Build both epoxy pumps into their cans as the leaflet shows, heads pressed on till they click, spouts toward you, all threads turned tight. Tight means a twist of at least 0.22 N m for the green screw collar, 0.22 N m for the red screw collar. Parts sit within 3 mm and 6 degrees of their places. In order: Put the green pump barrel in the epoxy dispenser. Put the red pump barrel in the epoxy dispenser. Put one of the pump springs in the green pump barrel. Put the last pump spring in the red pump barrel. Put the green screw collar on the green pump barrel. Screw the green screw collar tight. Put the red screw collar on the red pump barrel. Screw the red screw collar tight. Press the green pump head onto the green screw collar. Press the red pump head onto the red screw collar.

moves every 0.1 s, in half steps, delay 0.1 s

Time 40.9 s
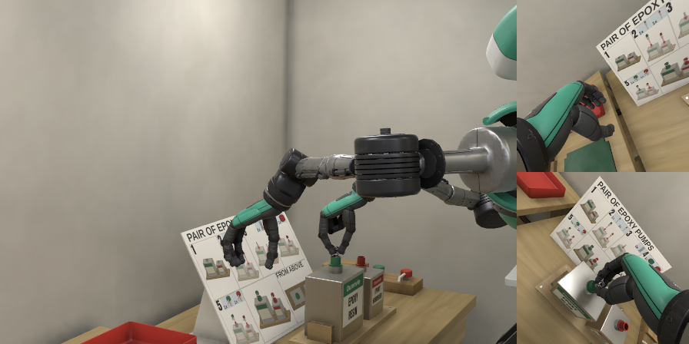C508 R546607701501600500403501525003t515537624i524556625m506554625r490543556l478542551e642587731 L499598644500600500589500454048t515484624i521422625m504421625r488421622l473419609e548536551

hold
hold
hold
R500498500500504500500t500508498i499496499m500497499
R500498500500506500500t500502500i500499500m500499500
R500500500500502500500t500499500i500501500m500501500
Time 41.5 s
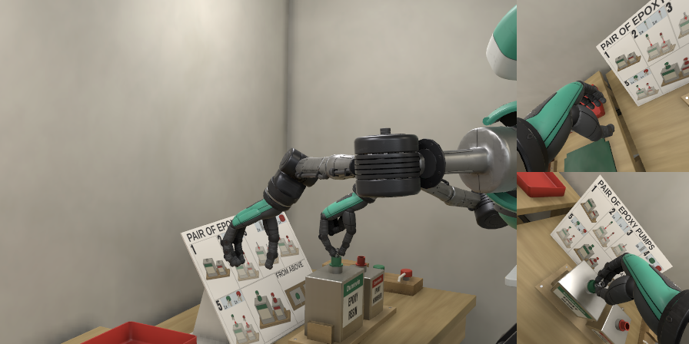C508 R546607701501600500403501526003t515537624i524556625m506554626r490543556l478542551e642587730 L499598644500600500589500454048t515484624i521422625m504421625r488421622l473419609e548536551

R500500500500494500500t500499500i500501500m500501500
Rt500498499i500502499m500502499
Rt500498500i500502500m500503500
Rt500494500i500506500m500509500r500499502l500499501
R500498500r500498504l500498504
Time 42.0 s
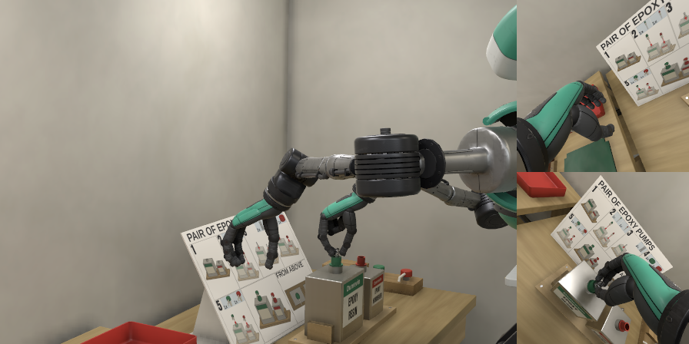C508 R546607701501600500403501525008t514534624i525559625m506556625r490543556l478542551e643587731 L499598644500600500589500454048t515484624i521422625m504421625r488421622l473419609e548536551

R500488500t500497500i499504500r500496505l501497504
R501480506500502500500r500499506l501499505
R503484525500504500500r500500504
R507496548500506500500r500501503l500500503
R511510573500510500500r500500502l500499502
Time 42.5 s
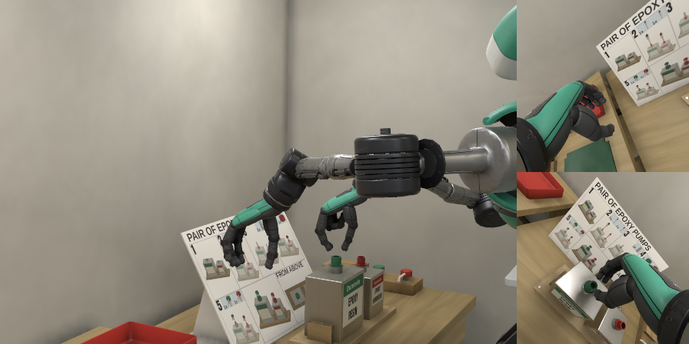C508 R546604704501600500403501526019t514530624i524564625m506564626r490541563l479539556e642586731 L499598644500600500589500454048t515484624i521422625m504421625r488421622l473419609e548536551

R511524592500514500500r500500502l500500502
R514534602500516500500e543490524
R514540602500516500500r500500502
R513544600501516502500l501500501
R511550597501516502500
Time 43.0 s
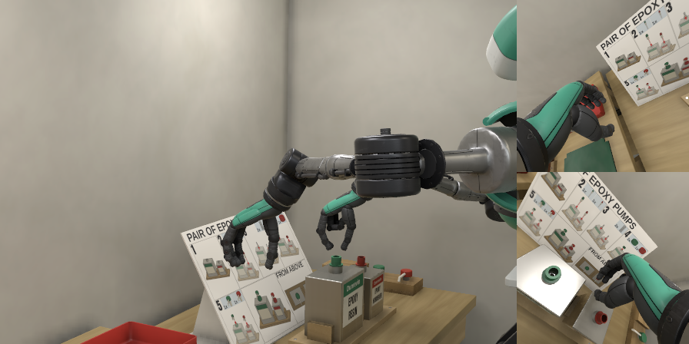C508 R549611727501600500407501538019t514530624i524564625m506564626r490541565l478539559e652584737 L499598644500600500589500454048t515484624i521422625m504421625r488421622l473419609e548537551

R512556594500516500500
R512560590500516500500
R512568585503516501500
R510572577503516501500
R508570558501514502500
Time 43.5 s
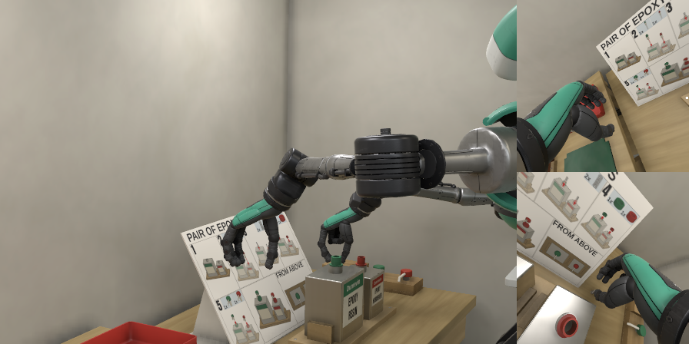C508 R551627752500600499414501551019t514530624i524564625m506564626r490541566l479539560e657584738 L499598644500600500589500454048t515484624i521422625m504421625r488421622l473419609e548537551

R505560538501512502500
R502544519
R502530508502504499500
R501518502
R499510498500502500500
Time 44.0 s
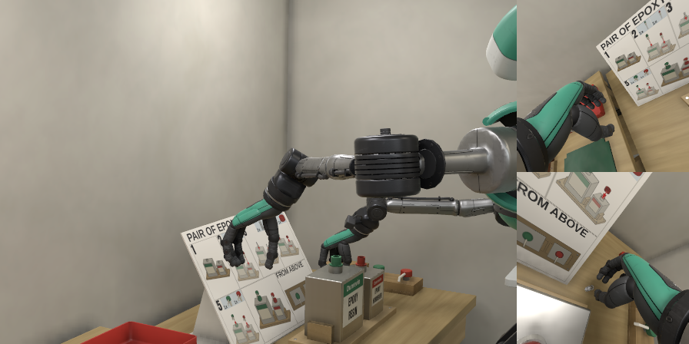C508 R552641762500600500419500558019t514530624i524564625m506564626r490541566l479539560e657587735 L499598644500600500589500454048t515484624i521422625m504421625r488421622l473419609e548537551

R500506500
R500504500
hold
hold
hold
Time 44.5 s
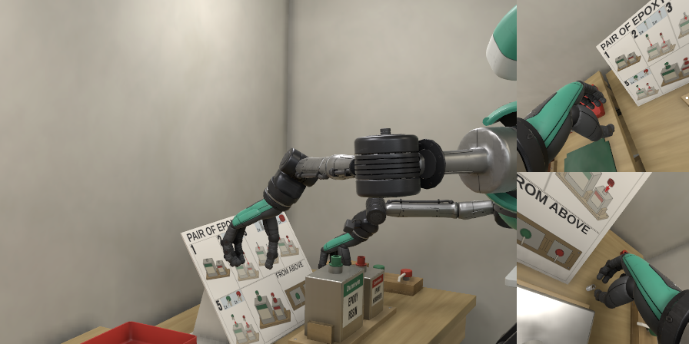C508 R552643762500600500419500559019t514530624i524564625m506564626r490541566l479539560e656588735 L499598644500600500589500454048t515484624i521422625m504421625r488421622l473419609e548537551

R500508500
R500518500
R499528498
R499534498t501502500i500498500m500496499
R499532498t501504500i500496500m500494499
R499524498i500496500
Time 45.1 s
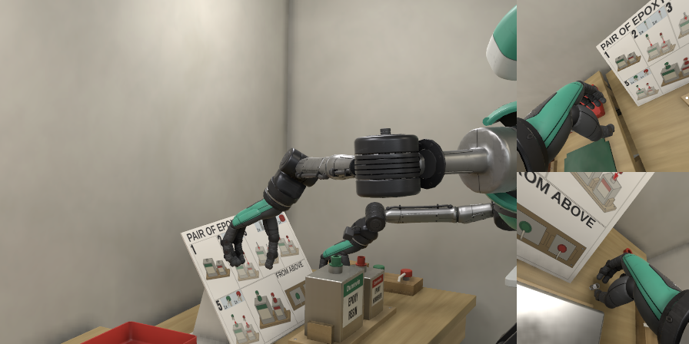C508 R552648762500600500419500559019t515530624i524564625m506564626r490541566l479539560e655589733 L499598644500600500589500454048t515484624i521422625m504421625r488421622l473419609e548537551

R500510500t500504500i500496500m500496500
Rt500503500i500496500m500496500
Rt500503500i500496500m500496500
R500500500t500504500i500495500m500495500
Rt500499500i500495500m500501500
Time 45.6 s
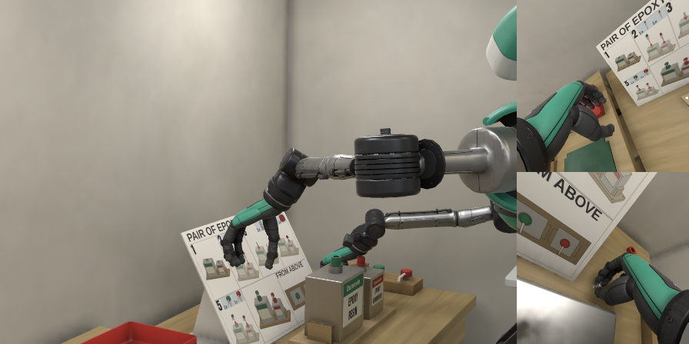C508 R551652762500600500419500559007t515535624i524558625m506557625r490541566l479539560e655590732 L499598644500600500589500454048t515484624i521422625m504421625r488421622l473419609e548537551

Rt500502499i500499499m500499499
Rt500507498i499498499m500498499r500500499l500500499
Rt501510497m500496498r500500497l500500497
R500496500i499497499
R500486500i499496498m499496498r500500497
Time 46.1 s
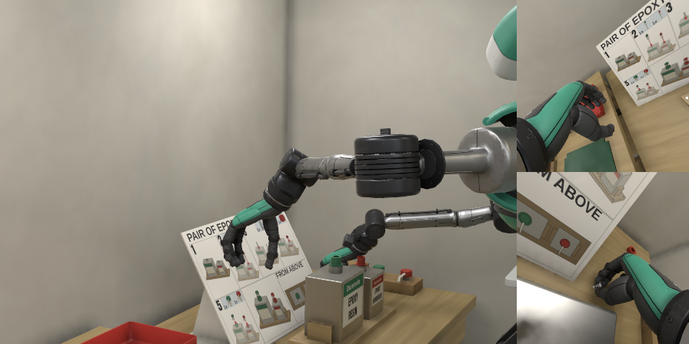C508 R551652762500600500419500559005t515536624i524557626m506556625r490541565l479539559e654590732 L499598644500600500589500454048t515484624i521422625m504421625r488421622l473419609e548537551

R500470500r500500497l501501497e506488513
R503446496
R504422489r500500497
R511406477500502500500i499495499r500500497l500500498
R516400464t501508498m500496499l500500498
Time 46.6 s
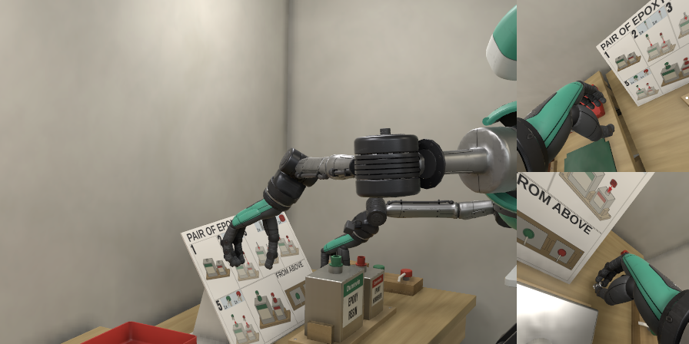C508 R552641761500600500419500559004t515537624i524557625m506555625r490541561l479540555e657587736 L499598644500600500589500454048t515484624i521422625m504421625r488421622l473419609e548537551

R521404452t501509497i499494498r500501497l500500498
R523410442t501510497i498493497m500495498l500501498
R528420433
R530428428r499501498e514488511
R529446431l500501499
